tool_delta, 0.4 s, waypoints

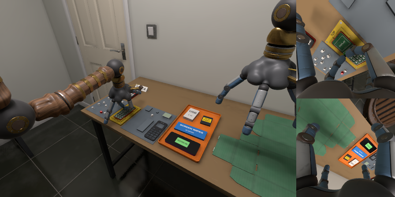R 334 313 396, 0 100 0, -78 0 63, 195, tips 0 -110 179, 109 0 179, 0 109 179, -109 0 179. L -168 518 730, -1 97 23, 78 15 -61, 7, tips 0 13 163, 144 0 160, 0 -13 163, -142 0 161. Base. Camera 1358, -3 53 85, 100 5 0

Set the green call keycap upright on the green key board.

R500500500t500500500m500500500 L495491507502501494497t500499499i500500500m500502499r500500500 B500500500
